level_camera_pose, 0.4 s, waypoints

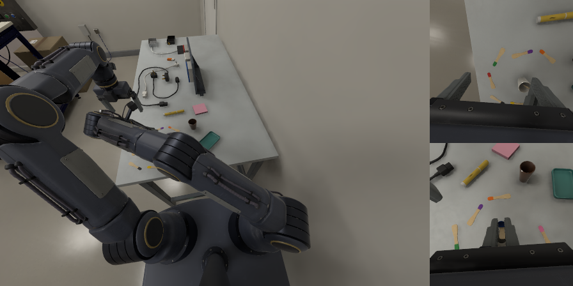R -278 514 405, 35 78 52, 86 -4 -51, 11. L -384 442 466, 0 100 0, 100 0 8, 110. Camera 618, 0 84 55, 100 0 0
R431628351535578552586496449011 L404611366500600500600500508110

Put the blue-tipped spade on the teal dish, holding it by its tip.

R447621353524591535584498446000
